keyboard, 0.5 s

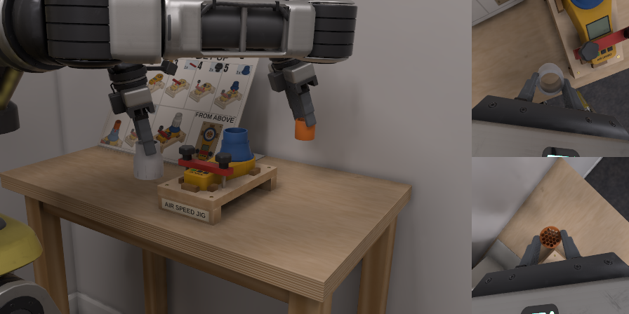R 145 216 978, 32 94 13, 36 0 -93, 40. L -171 260 909, 19 98 8, 36 0 -93, 46. Base. Camera 369, 0 30 95, 100 -1 0

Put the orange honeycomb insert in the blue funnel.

R> a113 r44 s26 x10 L> x10
